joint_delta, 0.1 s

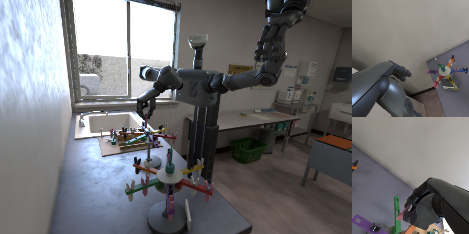R joints 96 11 -78 78 60 -99 105, 577 155 299, -3 -5 -100, 93 -37 0, 4, tips 17 37 124, 25 59 124, 6 56 125, -14 42 56. L joints 29 100 18 74 94 -101 -5, 441 607 579, 0 0 -100, -100 0 0, 96, tips 17 13 122, 29 -106 123, 6 -107 125, -18 -107 121. Torso joints 771. Base. Camera 1024 818 535, -67 -69 -28, -73 68 6

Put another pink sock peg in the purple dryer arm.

R543387474357523540487496t501512496i500496499m500493497r500500500 L501501500500501500500500 B500500500
